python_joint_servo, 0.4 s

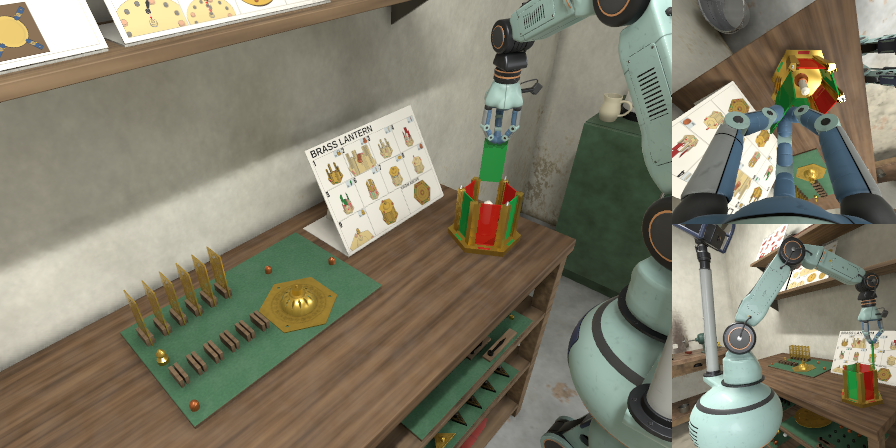R joints 29 28 87 2 60 -153, 477 -267 1068, 0 -2 -100, -54 84 -2, 0, tips 0 -8 146, 5 4 146, -6 5 145. Torso joints 312. Base. Camera -57 772 1587, 61 -54 -57, -69 -73 -5
arm.servo_j([0.506, 0.493, 1.514, 0.027, 1.048, -2.662])
arm.gripper.move(0.000)
arm.move_thumb(0.000, -0.008, 0.146)
arm.move_index(0.005, 0.004, 0.146)
arm.move_middle(-0.006, 0.005, 0.145)
torso.move(0.312)
base.move(0.000, 0.000, 0.000)

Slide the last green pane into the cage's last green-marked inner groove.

arm.servo_j([0.504, 0.517, 1.542, 0.027, 0.996, -2.661])
arm.gripper.move(0.018)
arm.move_thumb(0.000, 0.012, 0.133)
arm.move_index(-0.018, -0.011, 0.126)
arm.move_middle(0.016, -0.009, 0.127)
